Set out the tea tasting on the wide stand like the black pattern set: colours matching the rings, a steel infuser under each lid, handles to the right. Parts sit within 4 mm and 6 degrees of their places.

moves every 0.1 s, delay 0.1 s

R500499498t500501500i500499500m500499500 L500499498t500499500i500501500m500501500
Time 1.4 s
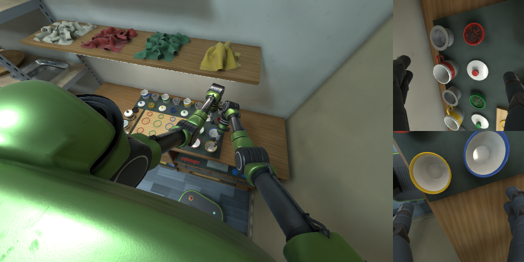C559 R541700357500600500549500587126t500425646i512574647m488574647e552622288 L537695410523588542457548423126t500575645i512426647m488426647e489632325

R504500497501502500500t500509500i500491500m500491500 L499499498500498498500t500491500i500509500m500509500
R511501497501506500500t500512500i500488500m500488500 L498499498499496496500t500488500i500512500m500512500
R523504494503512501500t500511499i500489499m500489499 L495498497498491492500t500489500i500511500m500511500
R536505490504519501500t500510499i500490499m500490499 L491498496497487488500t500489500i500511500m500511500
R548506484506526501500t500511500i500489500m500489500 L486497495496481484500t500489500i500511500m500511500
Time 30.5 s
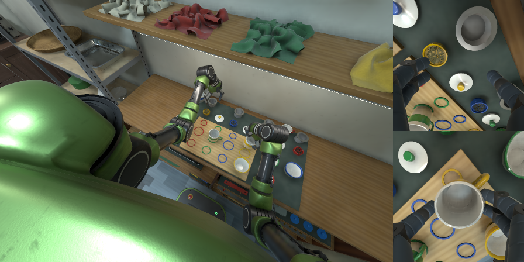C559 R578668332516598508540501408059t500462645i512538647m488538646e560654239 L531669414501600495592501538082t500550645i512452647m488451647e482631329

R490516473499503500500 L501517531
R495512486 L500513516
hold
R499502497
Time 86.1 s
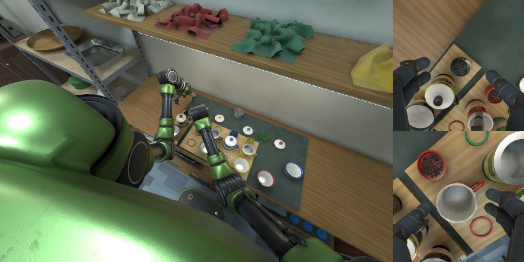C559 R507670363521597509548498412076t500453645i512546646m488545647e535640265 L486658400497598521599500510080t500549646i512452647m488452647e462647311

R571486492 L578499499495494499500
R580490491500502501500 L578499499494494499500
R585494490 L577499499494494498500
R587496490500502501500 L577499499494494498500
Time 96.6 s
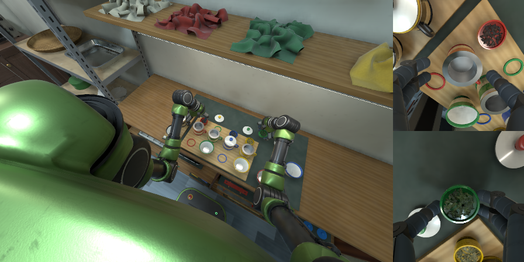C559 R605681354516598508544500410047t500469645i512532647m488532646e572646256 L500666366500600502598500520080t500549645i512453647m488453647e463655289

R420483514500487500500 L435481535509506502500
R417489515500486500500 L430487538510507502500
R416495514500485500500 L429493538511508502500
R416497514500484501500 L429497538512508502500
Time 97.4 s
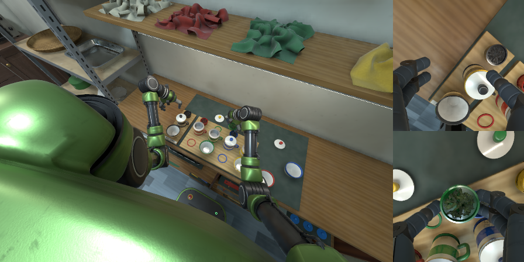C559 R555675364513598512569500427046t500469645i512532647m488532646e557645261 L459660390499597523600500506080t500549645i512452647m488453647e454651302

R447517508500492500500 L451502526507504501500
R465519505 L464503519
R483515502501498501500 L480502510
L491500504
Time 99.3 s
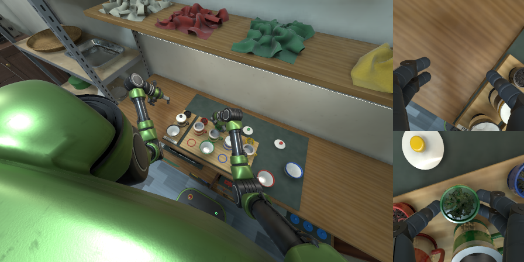C559 R538682367512598513575500433046t500469645i512532647m488532646e551644263 L442661400500595531600500501080t500549645i512452647m488453647e447647309

R500508499
R500508499
hold
hold
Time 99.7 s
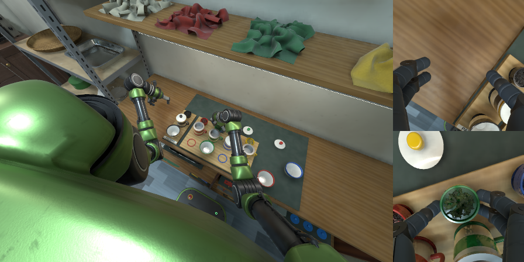C559 R537685367512598513575500433046t500469645i512532647m488532646e551644262 L442661400500595531600500501080t500549645i512452647m488453647e447647309

hold
Rt500509499i500491499m500492499
Rt500503500i500497500m500497500
Rt500499500i500501500m500501500
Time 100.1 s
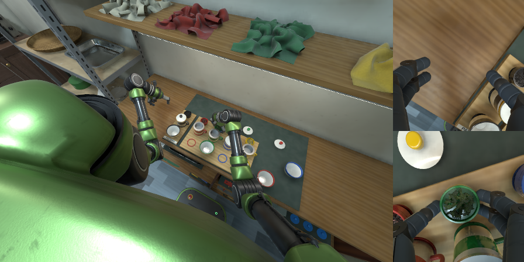C559 R537685367512598513575500433047t500468645i512532647m488532646e551644262 L442661400500595531600500501080t500549645i512452647m488453647e447647309

Rt500498500i500502500m500502500
Rt500497500i500503500m500504500
R500498499t500496500i500504500m500504500
R500491499t500493500i500505500m500506500
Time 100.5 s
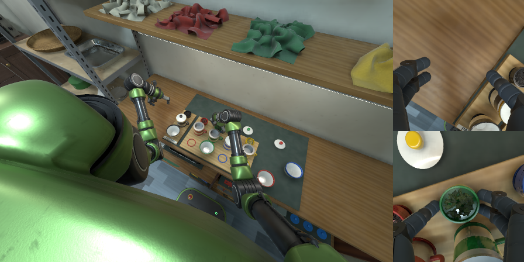C559 R537685367512598513575500434053t500465645i512535647m488535646e551644262 L442661400500595531600500501080t500549645i512452647m488453647e447647309

R501482500
R502475507499502501500i500503500
R505474516498505502500
R508478532495512505500
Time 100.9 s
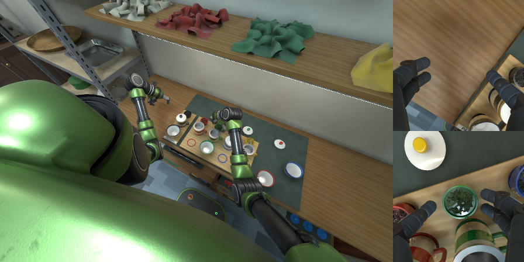C559 R537681368511599513574500433063t500459645i512539647m488539646e551644264 L442661400500595531600500501080t500549645i512452647m488453647e447647309

R512486546493518507500
R514492553492521509500
R514497553493521509500
R511500542495516507500
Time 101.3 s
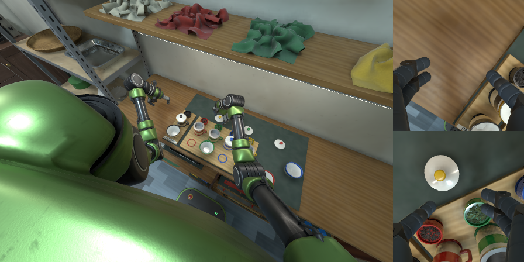C559 R541677382506600504561500421064t500459645i512540647m488540646e552634277 L442661400500595531600500501080t500549645i512452647m488453647e447647308

R508502529497511505500
R505502515
R502501506
hold
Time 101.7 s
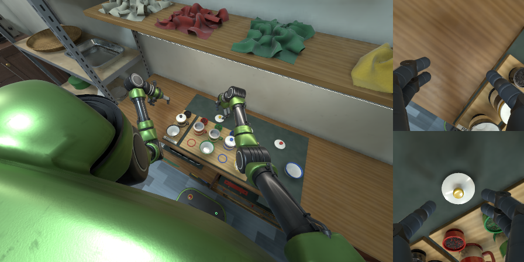C559 R543677391500600499551499414064t500459645i512540647m488540646e553621289 L442661400500595531600500501080t500549645i512452647m488453647e447648308

hold
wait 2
R500506498t500508500i500492500m500492500
R499512498t500512500i500488500m500488500
R499519498t500512500i500488500m500488500
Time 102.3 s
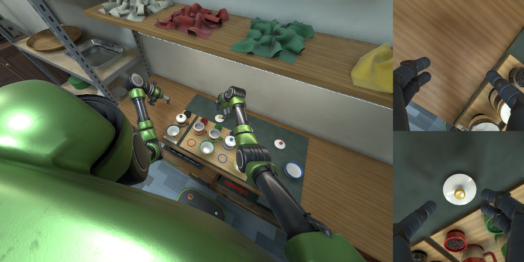C559 R543678392500600500551500414061t500460645i512538647m488538647e554621290 L442661400500595531600500501080t500549645i512452647m488453647e447648308

R499521498t500512500i500488500m500488500
R500519498i500492500m500492500
R500515498t500503499i500497499m500497499
R501509498t500502500i500497500m500497500
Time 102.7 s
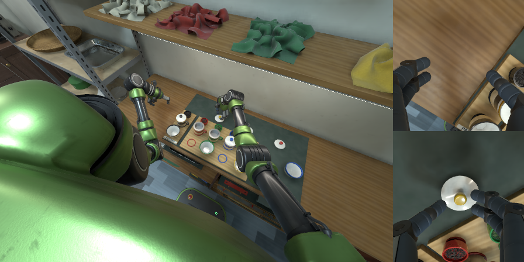C559 R543684392500600500551500414032t500475645i512524647m488524647e553620290 L442661400500595531600500501080t500549645i512452647m488453647e447648308

Rt500502500i500498500m500498500
Rt500507499i500494499m500495499
R500500498t500501500i500499500m500500501
Rt500503499i500496499m500496499
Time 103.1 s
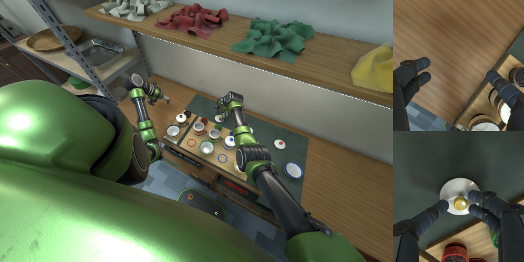C559 R543686392500600500551500414025t500479645i512521646m488521646e553620290 L442661400500595531600500501080t500549645i512452647m488453647e447648308

Rt500500501i500500501m500499501
Rt500502500i500498500m500498500 Lt500495500i500504500m500504500
Rt500502501i500496500m500496500 Lt500487500i500512500m500512500
Rt500503501i500495500m500495500 Lt500487500m500512500
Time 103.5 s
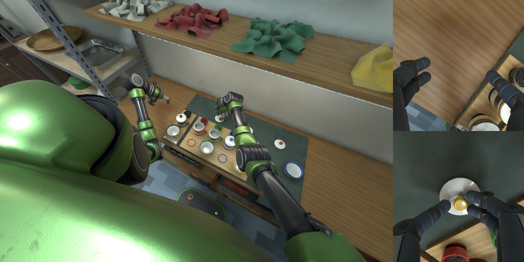C559 R543687392500600500551500414021t500481645i512519646m488519647e553620290 L442661400500595531600500501078t500548645i512453647m488453647e447648308

Rt500503500m500495500 Lt500488500i500512500m500512500
Rt500505500i500496500m500496500 Lt500488500i500512500m500512500
Rt500505500i500495500m500495500 Lt500488500i500512500m500512500
Rt500499500i500495500m500495500 L502498498t500499500i500502500m500501500
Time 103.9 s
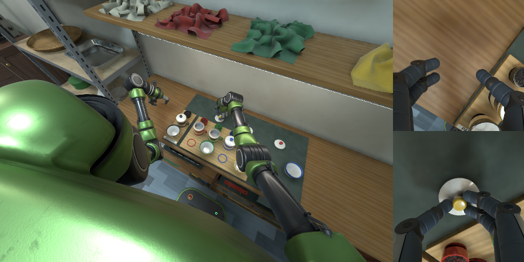C559 R543687392500600500551500414013t500484645i512514647m488514647e553620290 L442661400500595531600500501048t500532645i512467647m488468647e447648308

Rt500502499i500498499m500498499 L509495497t500495499i500504499m500504499
R500498498t500506497i500497498m500497498 L519492494t500499500i500502500m500502500
R501491498t500508497i500497498m500497498 L538490490499501500500t500496499i500504499m500504499
R501482497i500496498m500496498 L556490486497501500500t500494499i500505499m500505499
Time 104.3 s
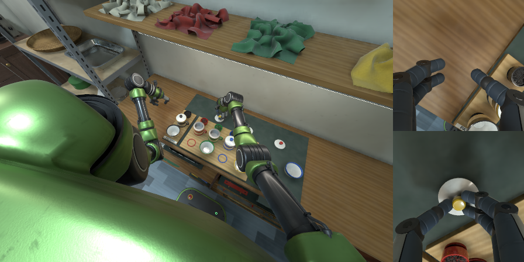C559 R543687392500600500551500414011t500484645i512513647m488512647e553620290 L444660399500595531600500501035t500526645i512474647m488474646e448648308

R503467493 L572492482496502500500t500501500i500501500m500500501
R506455487i500495498m500495498 L582494480495502500500t500498500i500502500m500502500
R512447474500499500500 L586496479495502500500t500500501i500501501m500501501
R518448461500497500500 L588497478495502500500i500501500m500502499
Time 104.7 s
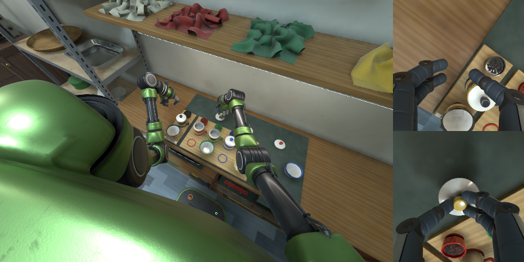C559 R543679390500600500551500414010t500486645i512513646m488513646e554622288 L464658395500596527600500500031t500524645i512477646m488476647e454649306

R525456448500496500500 L588498478495502500500t500500501m500501500
R530465439500495500500 L589499478494502499500
R533476432499494500500 L589499478494502499500
R535485429499493500500 L589499478494502499500
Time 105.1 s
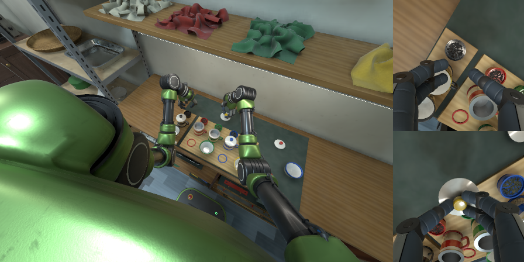C559 R549665377500600501554501416010t500486645i512513646m488513646e556633278 L491658388500598522600501498028t500523646i512478646m488478646e463650305

R535492426499492500500 L589499478494502500500
R536497425499492500500 L589498479494503500500
R536500424499492500500 L589498479494503500500
R536502425499493500500 L589498479494503499500
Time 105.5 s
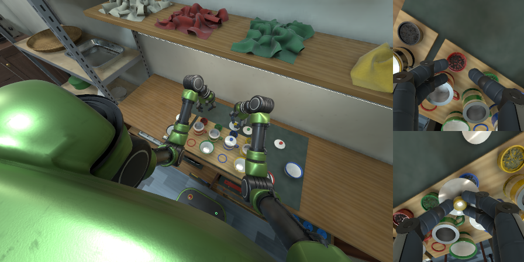C559 R560661355500600501560501420010t500486645i512513646m488513646e561643264 L518658382500599515600501496028t500523646i512478646m488478646e473648306

R534504428499494500500 L589499478494502499500
R531506435499495500500 L588500478494502499500
R525509448499496500500 L588502478494502500500
R517511463499497500500 L587505479495502500500
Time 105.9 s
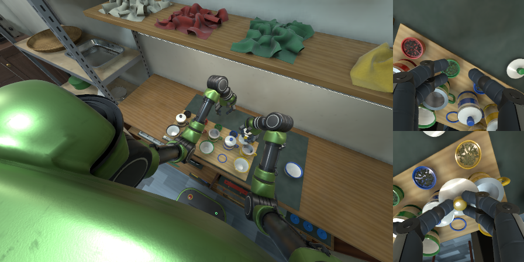C559 R570662333500600501565501424010t500486645i512513646m488513646e563651248 L546658376500600508600500493028t500523646i512478646m488478646e485643310

R510509479 L586512479496502500500
L582521480496502499500
L571534483
L557544486498501499500
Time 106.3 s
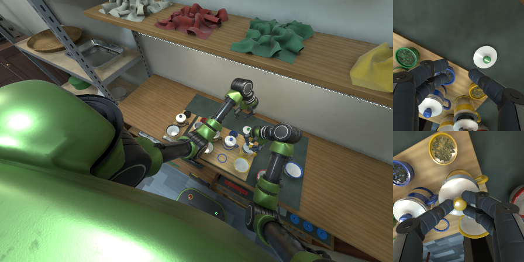C559 R575665324500600500567500426010t500486645i512513646m488513646e562653241 L573661369499600502600501491028t500523646i512478646m488478646e499636312

L537545491
L521539494
L508526497500500499500
hold
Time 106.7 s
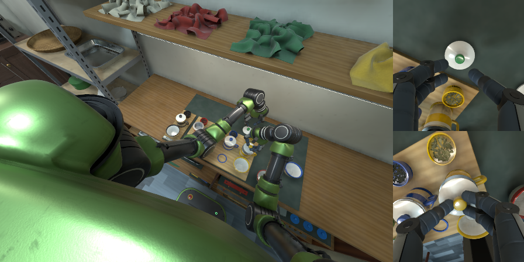C559 R575665324500600500567500426010t500486645i512513646m488513646e562653240 L588674365499600500599501490028t500523646i512478646m488478646e506632311

hold
hold
hold
hold
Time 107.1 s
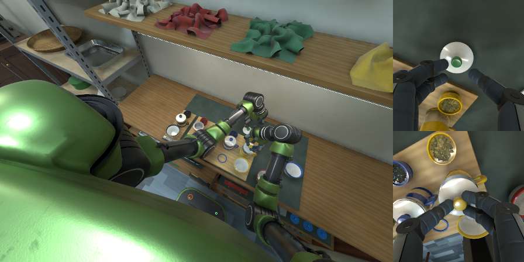C559 R575665324500600500567500426010t500486645i512513646m488513646e562653240 L589678365500600500600500490028t500523646i512478646m488478646e506632311

hold
R499499499
L498499500
R498499499
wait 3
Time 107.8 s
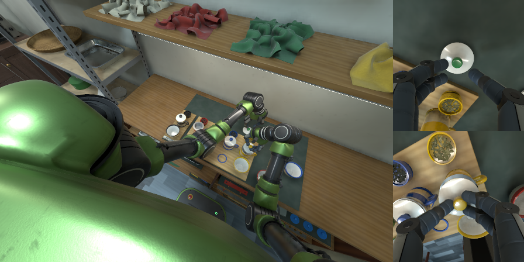C559 R574665324500600500567500426010t500486645i512513646m488513646e562653240 L589678365500600500600500490028t500523646i512478646m488478646e506632311

R499501500499500499500 L499505499t500497500i500503500m500503500
R499503501498500498500 L499512499t500496499i500501500m500502500
R499506501 L499518499t500498500i500502500m500503500
R499508500 L499521499t500497499
R499509499499500499500 L499519499t500495498i500504499m500504499
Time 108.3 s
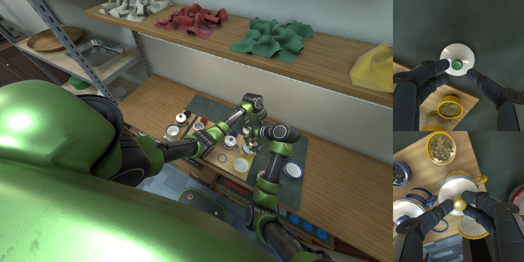C559 R574666324501600498567498426010t500486645i512513646m488513646e562653241 L589680366500600500600500490024t500520645i512479646m488480646e506632311

R499509499 L499516499t500501500i500501500m500501500
R499506499 L499510499t500502501
Lm500499501
hold
